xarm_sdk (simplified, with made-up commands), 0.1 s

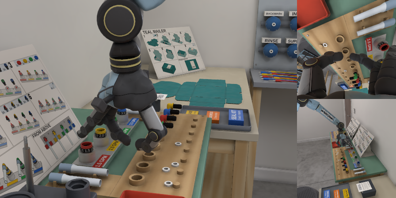R 774 2 73, -8 -15 -99, 72 -69 4, 17, tips 0 -21 158, 30 123 159, 0 19 160, -30 125 157. Camera 844 692 375, -14 -95 -28, -99 15 0
arm.set_servo_cartesian([774.1, 1.8, 73.0, 177.5, 9.3, 45.8])
arm.set_gripper_position(93)
arm.move_thumb(0.0, -21.4, 158.1)
arm.move_index(30.3, 123.0, 158.6)
arm.move_middle(0.0, 18.6, 159.8)
arm.move_ring(-30.3, 124.6, 156.7)

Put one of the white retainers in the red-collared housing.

arm.set_servo_cartesian([758.6, 13.9, 72.8, 178.5, 7.6, 29.9])
arm.set_gripper_position(95)
arm.move_thumb(0.0, -21.8, 157.9)
arm.move_index(30.3, 125.7, 156.0)
arm.move_middle(0.0, 18.7, 159.7)
arm.move_ring(-30.3, 124.2, 156.9)
